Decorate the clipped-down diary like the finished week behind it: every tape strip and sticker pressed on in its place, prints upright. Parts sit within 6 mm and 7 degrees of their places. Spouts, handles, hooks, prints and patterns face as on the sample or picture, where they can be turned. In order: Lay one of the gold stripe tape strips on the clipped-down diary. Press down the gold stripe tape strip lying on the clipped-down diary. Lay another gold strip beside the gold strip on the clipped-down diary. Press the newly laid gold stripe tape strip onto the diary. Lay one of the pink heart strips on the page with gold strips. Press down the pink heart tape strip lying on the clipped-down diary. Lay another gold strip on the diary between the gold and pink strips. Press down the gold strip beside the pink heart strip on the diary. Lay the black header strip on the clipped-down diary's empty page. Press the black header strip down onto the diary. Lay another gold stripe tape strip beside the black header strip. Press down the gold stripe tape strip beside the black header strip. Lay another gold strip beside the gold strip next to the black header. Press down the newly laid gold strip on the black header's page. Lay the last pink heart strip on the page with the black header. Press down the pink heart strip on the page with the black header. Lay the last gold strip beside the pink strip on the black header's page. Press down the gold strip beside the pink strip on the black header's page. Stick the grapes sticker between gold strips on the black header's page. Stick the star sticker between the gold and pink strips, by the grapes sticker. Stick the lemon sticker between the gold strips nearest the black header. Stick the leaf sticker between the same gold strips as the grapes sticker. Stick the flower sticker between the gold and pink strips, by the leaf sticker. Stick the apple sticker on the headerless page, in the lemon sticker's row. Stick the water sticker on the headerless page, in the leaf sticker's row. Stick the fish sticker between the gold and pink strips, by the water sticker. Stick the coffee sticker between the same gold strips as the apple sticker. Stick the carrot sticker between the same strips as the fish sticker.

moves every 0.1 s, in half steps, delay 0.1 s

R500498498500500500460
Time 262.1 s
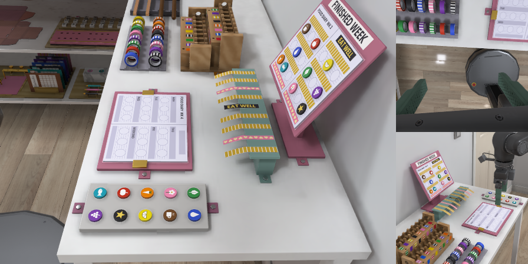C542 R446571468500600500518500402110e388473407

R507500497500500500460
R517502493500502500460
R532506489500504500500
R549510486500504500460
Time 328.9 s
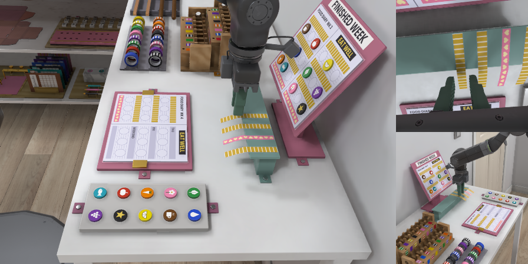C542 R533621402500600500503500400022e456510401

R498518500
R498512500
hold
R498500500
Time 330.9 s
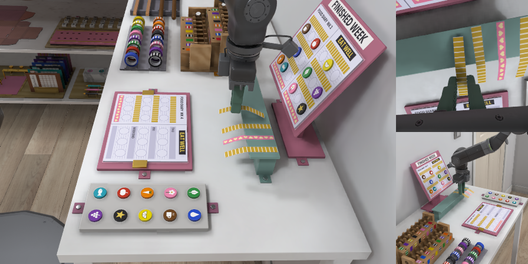C542 R531618402500600500491500400015e454508401

R468496499500538500500
R466498496500538500500
R466500496500538502500
R466498496500538500500
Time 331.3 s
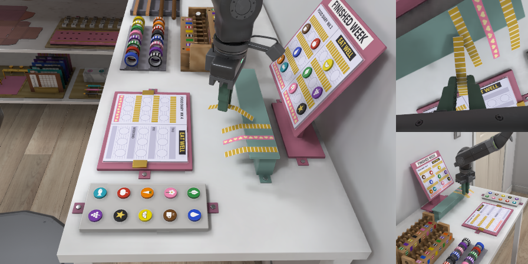C542 R524618401500600500464500407015e450503401

R464498498500538500500
R464498498500538500500
R466498496500538500500
R466500496500538500500
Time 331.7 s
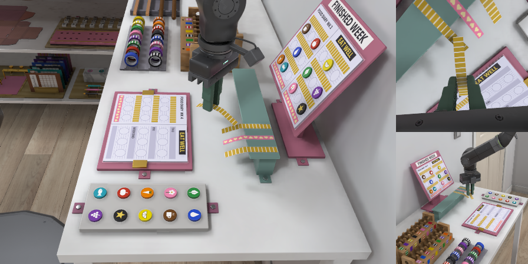C542 R517617401500600500438500421015e446499401

R466500498500538500500
R464502498500538500500
R464506496500540500500
R466518496500540500500
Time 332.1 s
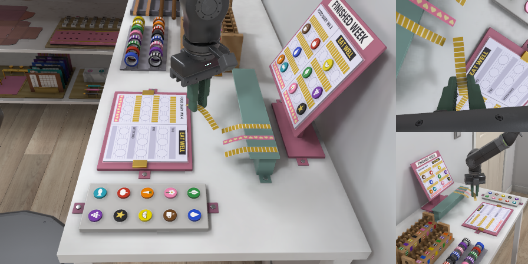C542 R510618400500600500418500443015e443496400

R466532496500538500500
R466542496500538500500
R466544496500538500500
R468538497500538500500
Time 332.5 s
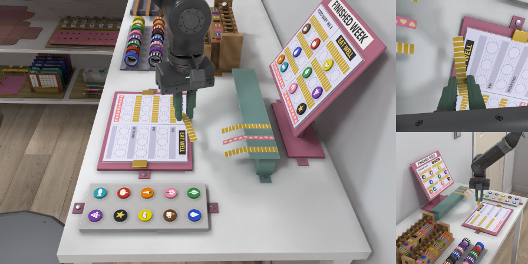C542 R503626400500600500405500469015e442496401

R474528498500536500500
R480518499500530500500
R488510500500522500500
R492504499
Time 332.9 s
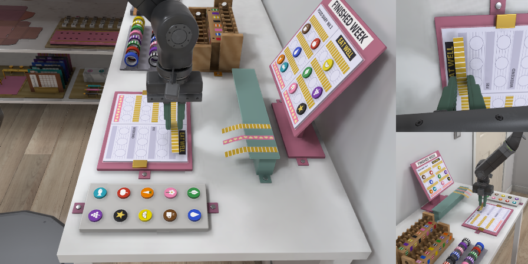C542 R498631399500600500400500494015e444497402

R496500499500504500500
hold
hold
R500510500
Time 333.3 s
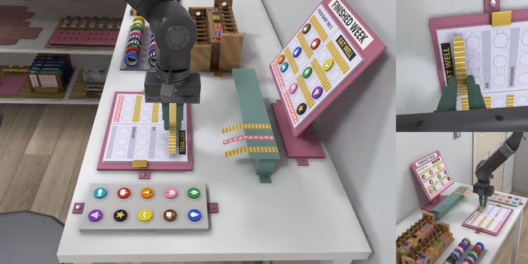C542 R497632399500600500400500497015e444497402

R498520500502498498500
R498524500
R498520498500500500500
R500516500
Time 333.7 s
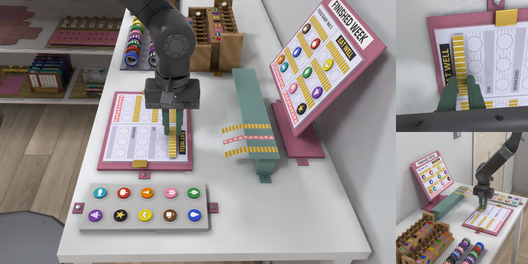C542 R497636399500600501400500496015e446499402

R498512500500500500510
R498506500500500500507
R498504500500500500500
hold
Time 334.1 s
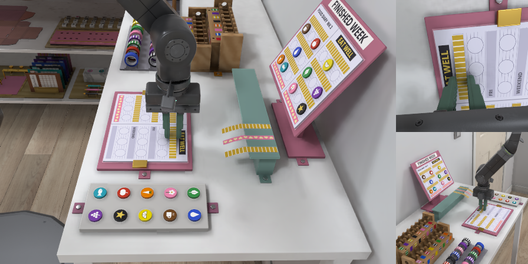C542 R498638399500600500400500497015e448501403

hold
hold
R498496500
R500490500
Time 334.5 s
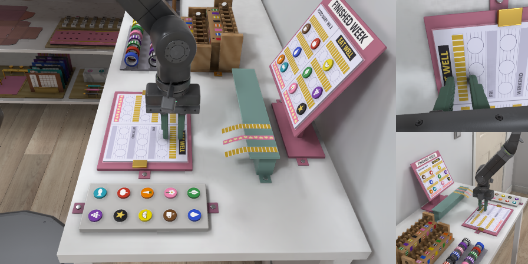C542 R498638399500600500400500496022e448501403

R501484504
R508486514500500498500
R515492521501500496500
R515500521501500496500
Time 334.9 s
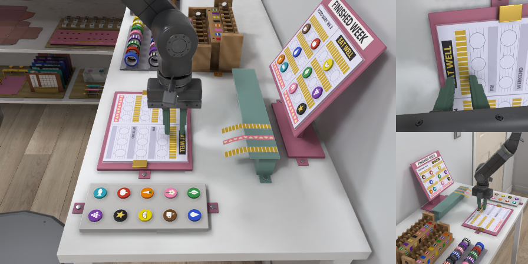C542 R499636401501600500400501496022e447500403

R511506516
R507514509500500498500
R502516502
R498514500
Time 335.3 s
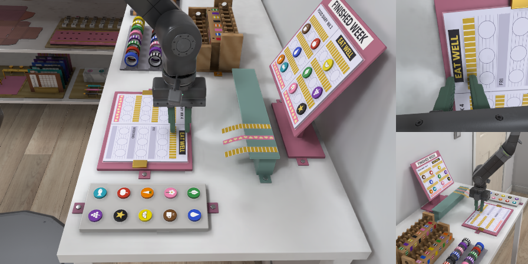C542 R501638404503600501400503496022e448502405

R498510498
R498504498
R499494496
R500488478
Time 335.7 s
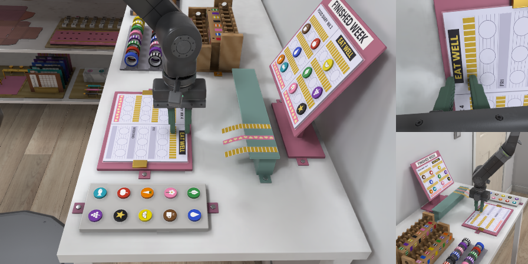C542 R501638404502600501400502496022e449503405

R499486461
R497494457
R500502465
R499508480
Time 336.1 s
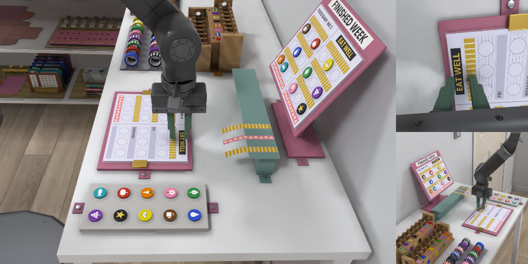C542 R502637397503600501400503496022e448501401

R499512494
R498514498
R500510500
R500504500
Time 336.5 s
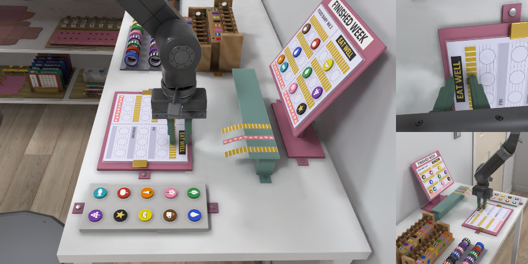C542 R502638395503600501400503496022e450502400

R499494496
R499488480
R499486461
R499494457
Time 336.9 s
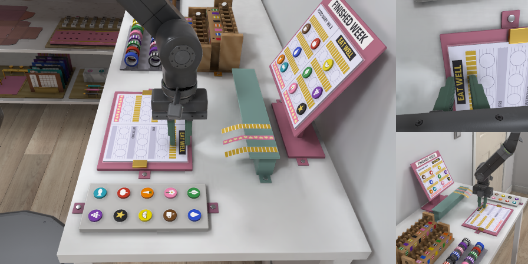C542 R502637392502600501400502496022e449502399

R500502465
R501508480
R499512494
R498512500
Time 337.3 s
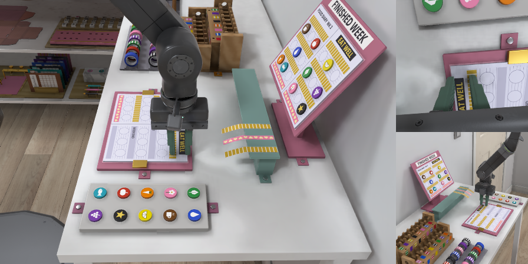C542 R502638386503600501400503496022e450502394

R498510502
R498514502499500506500
R498516502498500510500
R498516502499500504500
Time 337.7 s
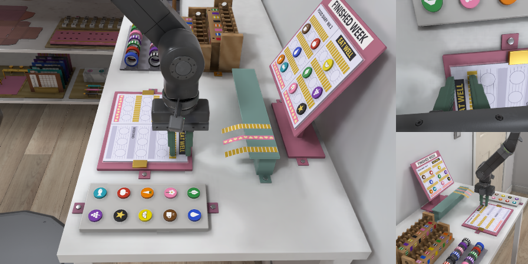C542 R502638386500600500400500496022e451503395

R498516502500500498500
hold
hold
R496500501
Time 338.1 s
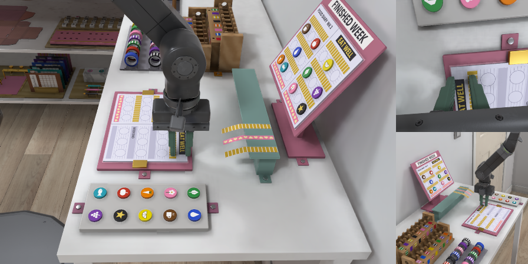C542 R502639386500600500400500496021e451503395

R498482502500498500500
R502460502500486498500
R506448501500474498500
R512450502500468500500
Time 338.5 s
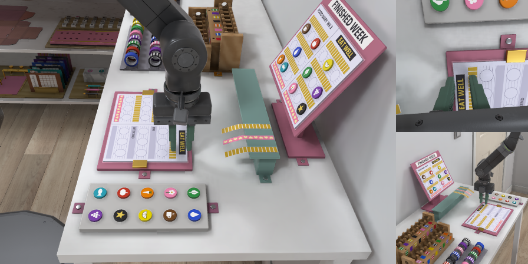C542 R503633386500600500401500489022e449501394

R519456505500464500500
R525460506500460500500
R527464507500460500500
R529470507500462500500
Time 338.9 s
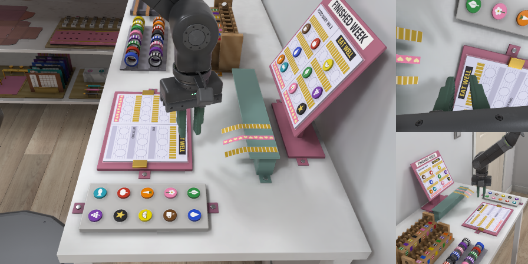C542 R508624387500600500407500462022e445497394

R529472507500462500500
R529476507500460500500
R529482507500460500500
R531486507500462500500
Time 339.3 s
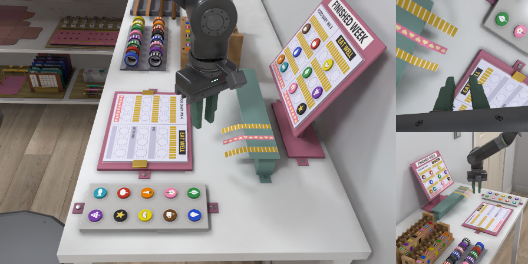C542 R514618389500600500423500437022e445497394

R531490507500462500500
R529494507500462498500
R529496509500462498500
R529500509500462500500
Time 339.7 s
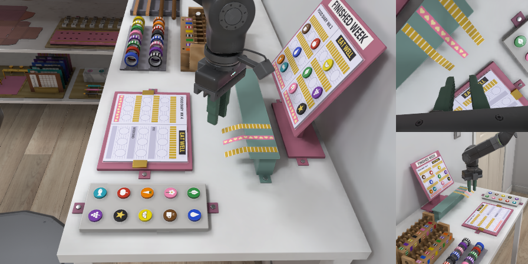C542 R521617390500600500444501417022e448500395

R531502507500462500500
R531502507500462500500
R529502507500460500500
R525504506500460498500
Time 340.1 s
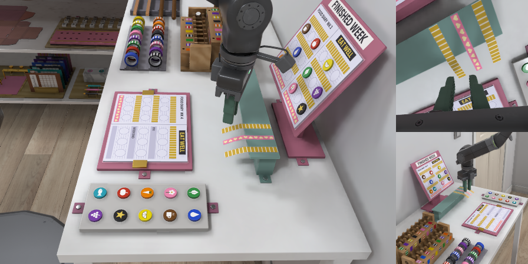C542 R528617392500600500471500404022e452504396

R519504505500462498500
R512502502500466500500
R508500501500470500500
R504500501500482500500
